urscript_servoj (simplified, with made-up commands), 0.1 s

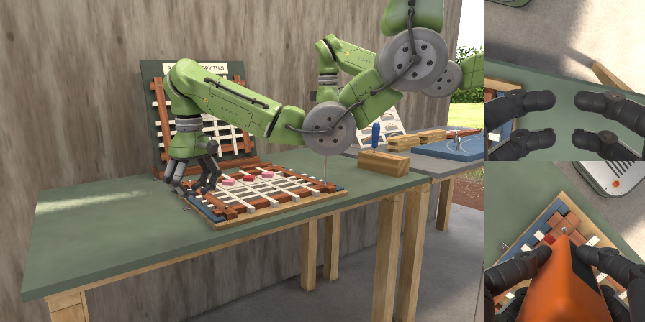R joints -27 -14 80 49 116 152 8, 455 -5 1047, 0 0 -100, -72 70 0, 20, tips 19 -18 145, 18 18 145, -18 18 145, -18 -18 146. L joints 45 -5 41 79 116 152 -6, 371 485 965, 0 0 -100, -21 98 0, 14, tips 19 15 131, 18 -15 131, -18 -15 131, -18 15 130. Torso joints 820. Base. Camera -281 724 1210, 85 -48 -24, -50 -87 -3
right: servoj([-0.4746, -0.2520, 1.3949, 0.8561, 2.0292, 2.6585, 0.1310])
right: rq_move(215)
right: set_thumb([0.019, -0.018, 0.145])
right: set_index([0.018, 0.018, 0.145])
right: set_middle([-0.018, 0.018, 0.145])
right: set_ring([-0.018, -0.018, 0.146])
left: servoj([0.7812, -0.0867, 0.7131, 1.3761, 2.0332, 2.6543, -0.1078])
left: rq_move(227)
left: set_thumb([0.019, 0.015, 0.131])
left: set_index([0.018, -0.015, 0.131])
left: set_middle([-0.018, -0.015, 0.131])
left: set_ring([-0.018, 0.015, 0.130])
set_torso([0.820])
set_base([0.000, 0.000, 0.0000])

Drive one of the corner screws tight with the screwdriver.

right: servoj([-0.4727, -0.2536, 1.3946, 0.8577, 2.0296, 2.6577, 0.1296])
right: rq_move(245)
right: set_thumb([0.019, 0.003, 0.136])
right: set_index([0.019, -0.013, 0.129])
right: set_middle([-0.017, -0.012, 0.129])
right: set_ring([-0.017, 0.014, 0.129])
left: rq_move(226)
left: set_middle([-0.018, -0.015, 0.130])
